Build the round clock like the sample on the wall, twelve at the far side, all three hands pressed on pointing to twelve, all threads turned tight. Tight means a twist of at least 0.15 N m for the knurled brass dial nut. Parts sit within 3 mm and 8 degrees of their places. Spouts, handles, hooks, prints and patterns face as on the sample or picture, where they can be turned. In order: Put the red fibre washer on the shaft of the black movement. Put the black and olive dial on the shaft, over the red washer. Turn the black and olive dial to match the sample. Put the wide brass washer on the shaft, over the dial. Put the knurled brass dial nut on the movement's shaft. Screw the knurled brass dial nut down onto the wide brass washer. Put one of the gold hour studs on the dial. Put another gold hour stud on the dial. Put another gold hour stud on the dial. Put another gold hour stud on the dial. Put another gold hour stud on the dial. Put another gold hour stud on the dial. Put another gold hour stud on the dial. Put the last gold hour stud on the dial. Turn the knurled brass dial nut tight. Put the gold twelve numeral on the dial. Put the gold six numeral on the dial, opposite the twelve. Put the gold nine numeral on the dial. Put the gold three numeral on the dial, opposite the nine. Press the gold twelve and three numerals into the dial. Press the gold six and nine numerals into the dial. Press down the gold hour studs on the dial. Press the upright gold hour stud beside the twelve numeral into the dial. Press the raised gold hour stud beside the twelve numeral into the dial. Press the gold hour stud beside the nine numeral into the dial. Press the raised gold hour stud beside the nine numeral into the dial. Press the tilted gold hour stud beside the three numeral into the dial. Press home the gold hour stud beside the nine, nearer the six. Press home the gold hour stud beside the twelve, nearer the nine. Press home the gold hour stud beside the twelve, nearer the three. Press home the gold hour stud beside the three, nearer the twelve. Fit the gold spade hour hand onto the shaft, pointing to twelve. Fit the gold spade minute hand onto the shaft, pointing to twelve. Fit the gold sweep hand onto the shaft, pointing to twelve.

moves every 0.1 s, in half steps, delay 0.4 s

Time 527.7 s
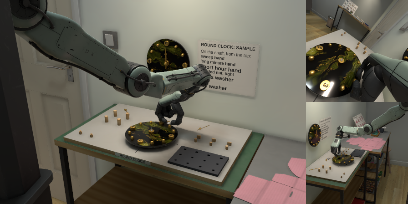C521 R517649566499600500419500558008t523537628i524576631m508552590r486548580e485574494

hold
Ri500499499
Rt499503501i500495500
Rt500504500
Ri501495500
Rt500503500i501495500
Ri501495500
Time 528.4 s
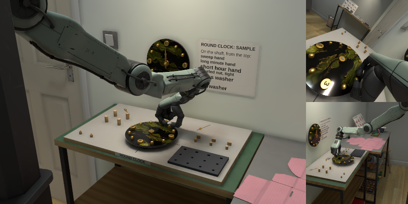C521 R517651566499600500419500558007t523537628i524575630m508552590r486548580e486573494

Rt500503500i500495500
Rt500499500i500499500
Rt500502498i500496497m500500499r500500499
Ri501496497m500500497r500500497
R500502500t501504498i501495497m500500496r500500496
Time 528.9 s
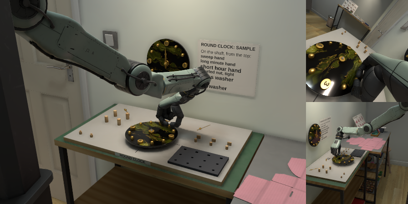C521 R517651566499600500419500558000t522542629i525568631m508552590r486548580e486573494

Rt501505499i501495498m500500496
Rt501506498m500500496r500500497
R500502500i501494497m500500496r500501497
R501504498t500507497i501493496m500500496r500501497
R501506498
R502508497t501508497i502492496m500501497r500501497
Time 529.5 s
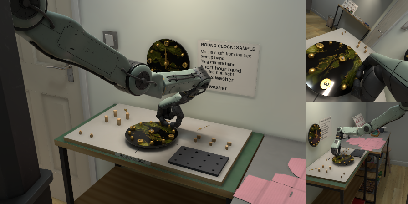C521 R517651566499600500419500558000t522541629i525567631m508553584r486548575e486573494

R502510497500512500500
R502510497500530500500t501509496i502491495m500501497r500501497
R502512497500542500500
R502512497500548500500i501490495m500500498r500501498
R499514497498538499500
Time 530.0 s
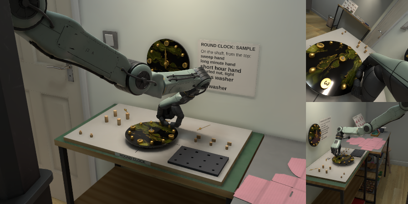C521 R518651566499600500423499563000t522542628i525567631m508554579r486550570e485574493

R499514497498498499500
R498514499498466499500
R498514499498456499500
R497514498498456499500
R498514496498468499500
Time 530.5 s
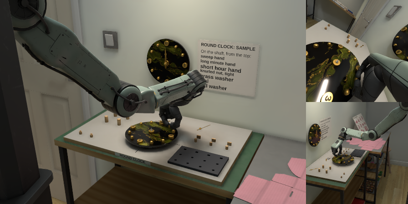C521 R518651565500600501439499579000t520542628i525567631m508554577r486551568e478585486

hold
hold
R499514495497516501500
R499514495497534501500
R499514495498544499500
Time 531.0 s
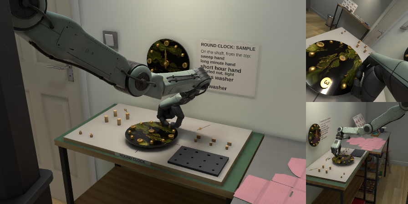C521 R518651566500600501419499558000t523541628i525567631m508554577r486551568e486573494

R500514496498550499500
R500514496500548500500
R500512496500528500500
R499512497498510499500
hold
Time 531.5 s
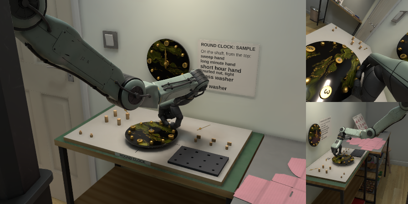C521 R518651565499600500440499580000t520542628i525567631m508554577r486551568e478585486

hold
R500512500500474500500
R500514500500452500500
R498512499499450502500
R497514498497456501500
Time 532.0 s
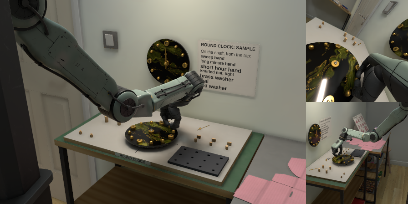C521 R518651565500600501450500587000t520541628i525567631m508554577r486551568e475589483

R497514498498462499500
R495512497498474499500
hold
R498514496
hold
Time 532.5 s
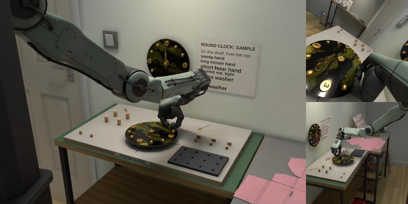C521 R518651565500600501420499560000t523541628i525567630m508554577r486551568e485574493

hold
R498506499t500508497i501493496m500500499
R500500500t500503499i500497499
R499498502t500499500i500501500m500500501
R499494502m500500501
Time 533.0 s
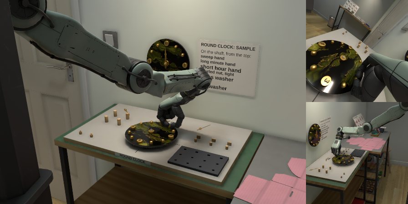C521 R518651565500600501418499557000t523541628i525567630m508554577r486551568e487571495

R499488502t500499500
R500484500t500498500i500502500
R500478500t500496500i499507500m500499505r500498505
R500476500t500496500i499508500m500500507r500497507
R500484500m500500507r500498508
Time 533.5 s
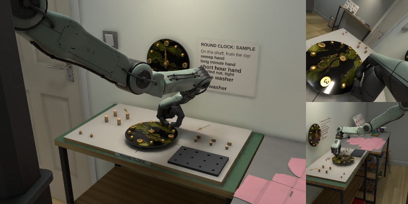C521 R518650566500600500418500557001t523540629i525567630m508554577r486551568e486572495

Rt499500500m500500507r500499506
Rm500499506r500500504
Rr500500503
R499500497
R502500485500498500500
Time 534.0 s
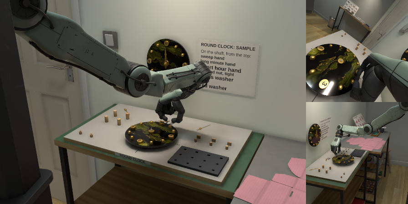C521 R518646566500600500417500556009t522537629i524576630m508553587r486548578e485574494

R508500470500496500500
R512500460500494500500
R512500456500494500500
R510500464500496500500
R506500478
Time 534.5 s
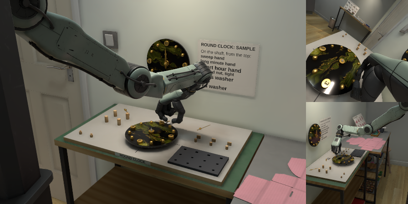C521 R519645563500600500417500555008t522537629i524576630m508552589r486548580e485576492

R502502489499498502500
R501500498
hold
hold
R499510497
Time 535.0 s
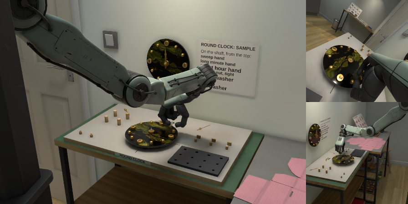C521 R521646554499600501415499552008t522537629i524576630m508552589r486548580e485579487

R498520496
R498524496
R498520499
R500512500
R500508500
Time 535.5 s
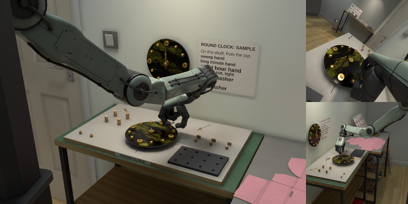C521 R521648554499600500415499552008t522537629i524576630m508552589r486548580e485579487

hold
hold
hold
Rt500503500i500497500
Rt500504500i500495500
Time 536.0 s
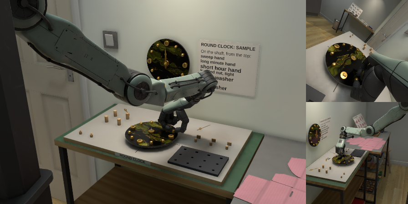C521 R521651554499600500415499552008t522537629i524576630m508552589r486548580e486578488

hold
Ri500495500
Rt500497500i500495500
Ri500495500
Ri500495500
Ri500498500
Rt501503499i501498498r500500499
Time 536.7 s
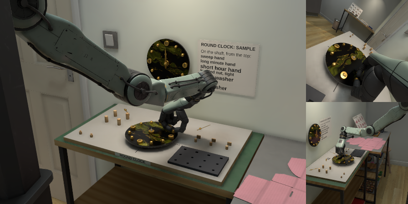C521 R521651554499600500415499552001t522541629i524570631m508552589r486548580e486578488

Rt501505499i501497498m500500497r500501497
Rt501505499r500500497
Rt500504499i500497499m500500496r500500497
Rt500505498i500495498m500500496r500500497
Rr500500497
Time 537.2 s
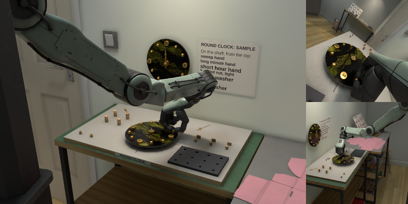C521 R521651554499600500415499552000t522540628i525566630m508552589r486548578e485578488

Rt501506498i501494497m500500497r500501497
R500504500t501507497m500500497r500501497
R498506499t501508497i502493496m500500497r500501497
R498508499i502492496m500501497r500501497
R498508499498512499500t501509496m500501497
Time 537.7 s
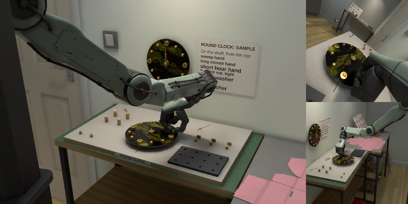C521 R521651554499600500415499552000t522540629i525566631m508552582r486549573e486578488

R498510499498532499500t501510496i501491496r500501498
R498510499500546500500m500501498r500501498
R499510497502552501500
R499512497500556500500
R499512497500560500500
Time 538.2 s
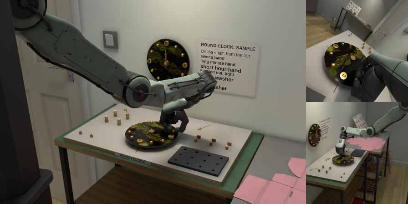C521 R521651554500600500424500565000t521540629i526566630m508553578r486551569e483582485

R499510497500556500500
R499510497500546500500
R498510499500530500500
R498510499500514500500
hold
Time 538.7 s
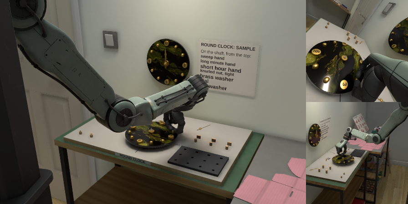C521 R521651554500600500462500592000t520540628i525566631m508554577r486551568e471596474

hold
R498504499500496500500t502505498i500495498m500500499
R500498500500494500500t500500501i500499500m501500500
R499496502499496502500t500499500i500501500m500500501
R499492502m500500501
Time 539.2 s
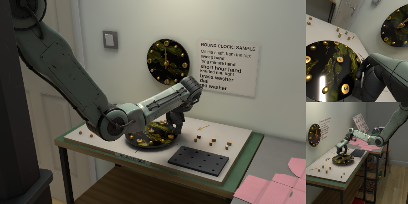C521 R521651554500600501474500597000t520540628i525566631m508554577r486551568e467598471

R500488500t500498500i500502500
R500484500t501497500i500504500m500499502r500499502
R500476500t502494500i499509500m499499506r500498506
R500472500t502496500m499499509r500499506
R500480500t502499500m500499508r500499507
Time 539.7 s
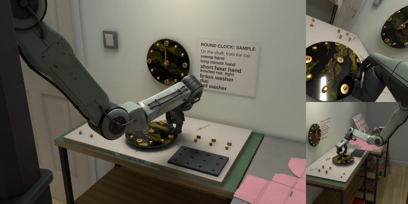C521 R521649554500600500472500596003t520539629i525567631m509554577r486551568e468598472

Rt501502500m500500506r500499506
Rm500500503
hold
R500500504t500499500i499501499m500500501r500500501
R498500520500504500500t500499500
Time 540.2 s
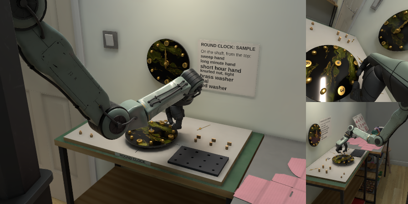C521 R521645554500600500472500596009t522536629i524576631m508552588r486549577e469598472

R495502536501510498500
R492504558503516499500i500501500
R487504574503518499500
R486504582503520499500
R487504585503522499500
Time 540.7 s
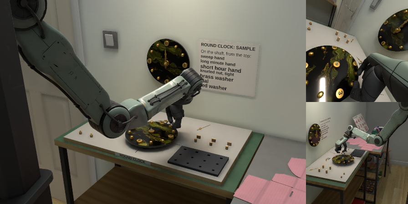C521 R521645558500600500475500597010t522536629i523577630m508552590r486549579e469597474

R487504585503524499500
R486504582503522499500
R487506574503518499500
R490508561503516499500
R494512538503510499500
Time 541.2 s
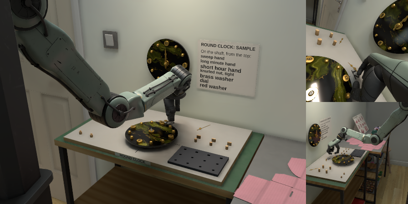C521 R517646580500600502494498600010t522536629i524577630m508553590r486549579e468592484

R497514517503506499500
R500510504
hold
hold
hold
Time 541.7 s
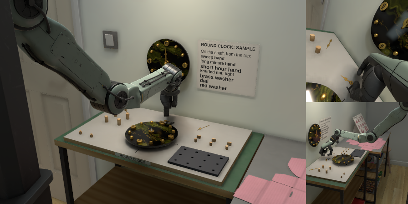C521 R515649594500600503506497600010t522536629i524577630m508553590r486549579e467587492

R500508500
R500518500
R500528500
R500532500501498498500
R500530500
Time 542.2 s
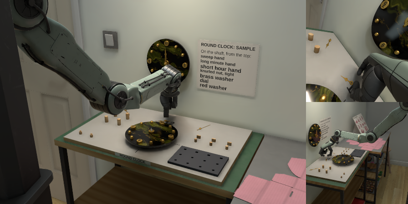C521 R515651594500600503507497600010t522536629i524577630m508553590r486549579e467588492

R500524500500500500500
R500514500
R500508500
hold
hold
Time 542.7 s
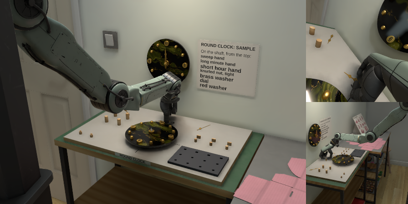C521 R515658594500600503506497600010t522536629i524577630m508553590r486549579e468587493

Rt500501501i500499501
Rt500505501i500496501
Ri500495500
Rt500504500i500495500
Ri501495500
Ri501495500
Rt500501500i501495500
